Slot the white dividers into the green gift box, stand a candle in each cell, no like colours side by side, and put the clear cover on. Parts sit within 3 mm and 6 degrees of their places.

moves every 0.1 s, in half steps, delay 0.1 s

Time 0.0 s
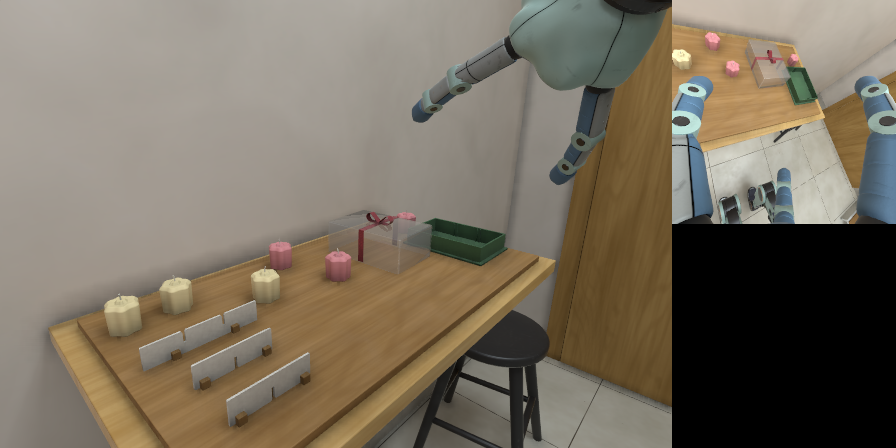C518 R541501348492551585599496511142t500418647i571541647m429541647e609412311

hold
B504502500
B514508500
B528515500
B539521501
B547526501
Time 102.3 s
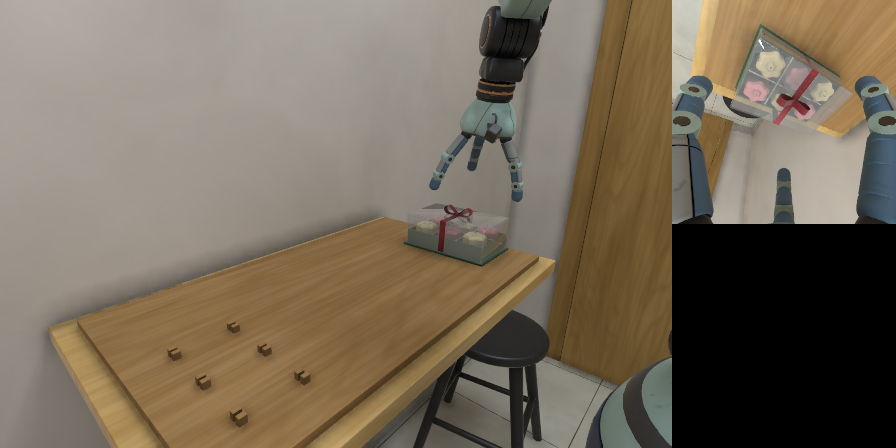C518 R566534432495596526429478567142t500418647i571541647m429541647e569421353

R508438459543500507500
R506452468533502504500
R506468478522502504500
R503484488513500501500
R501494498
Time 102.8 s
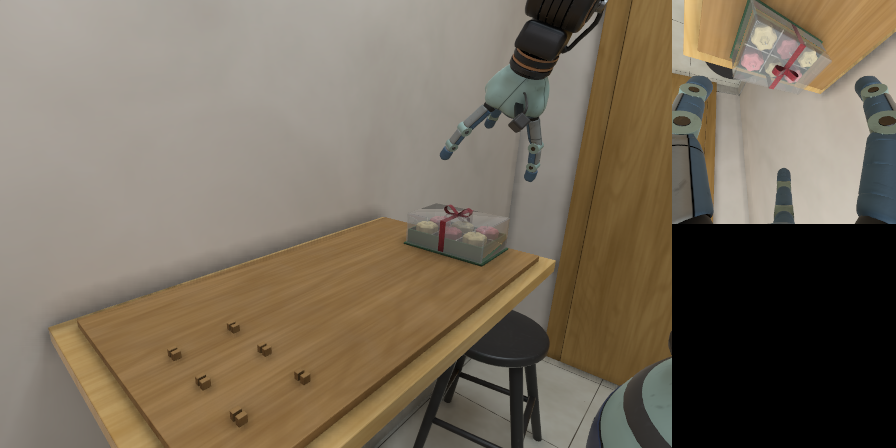C518 R568520423491582556431454556142t500418647i571541647m429541647e570412324

hold
hold
hold
hold
hold
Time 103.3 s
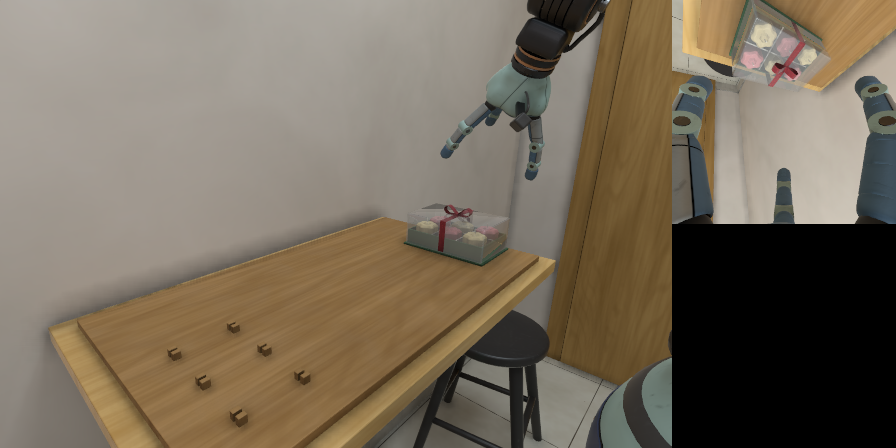C518 R568520423491582557431454556142t500418647i571541647m429541647e570412323

hold
hold
hold
hold
hold
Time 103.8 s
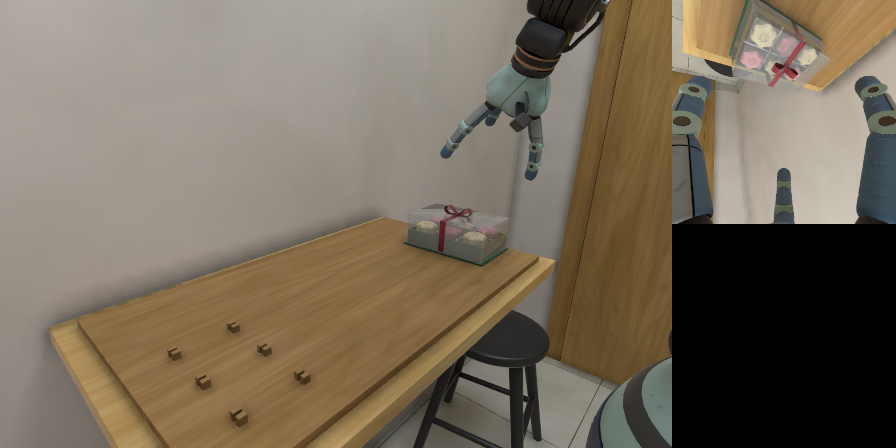C518 R568520423491582557431454556142t500418647i571541647m429541647e570412323

done
